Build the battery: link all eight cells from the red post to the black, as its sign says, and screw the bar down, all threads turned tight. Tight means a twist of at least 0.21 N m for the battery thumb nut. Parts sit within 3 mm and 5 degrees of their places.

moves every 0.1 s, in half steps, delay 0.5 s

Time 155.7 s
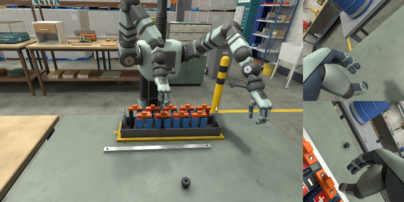C529 R516597421494600494532496405028t512519605i519559605m506560605r492534555e475498479 L607601397500600500471500596028t512481604i520441606m505441605r491467555e601526487

R498520484500432500500
R496526484500432500500
R498534486502430500500
R498540486502430502500
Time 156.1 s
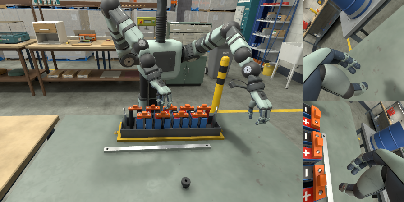C529 R515598417498600494575498434028t512519605i519559605m505560605r492533555e455503470 L607601397500600500471500596028t512481604i520441606m505441605r491467555e601526487

R498542484502432502500
R498542486502432502500
R498542486502432502500
R498542486500432502500
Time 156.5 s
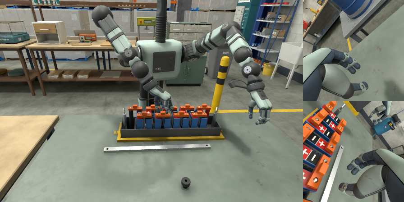C529 R514603413502600495598497480028t512519605i519559605m505559605r492533555e447512460 L607601397500600500471500596028t512481604i520441606m505441605r491467555e601526487

R498544486500432500500
R498544486502434502500
R498542486500432502500
R498540486500432502500
